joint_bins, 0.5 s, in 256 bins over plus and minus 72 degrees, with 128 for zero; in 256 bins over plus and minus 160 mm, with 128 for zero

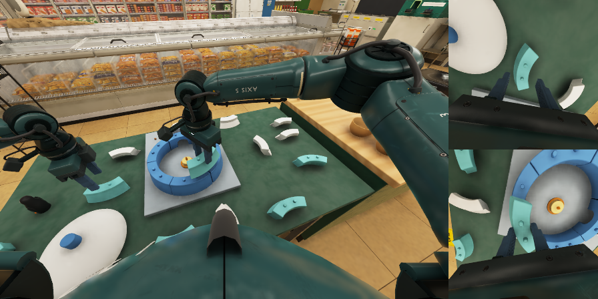R joints 102 3 -101 88 -78 80 -58, 416 64 136, 1 0 -100, 64 77 1, 32. L joints 117 83 -124 115 -90 82 146, 366 397 89, 0 0 -100, 91 42 0, 54. Torso joints 371. Base. Head 0 46. Camera 110 0 480, 70 0 -72, 0 -100 0

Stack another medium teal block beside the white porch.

125 127 126 129 125 125 129 0 119 126 125 126 122 117 129 125 128 128 128 128 128 128
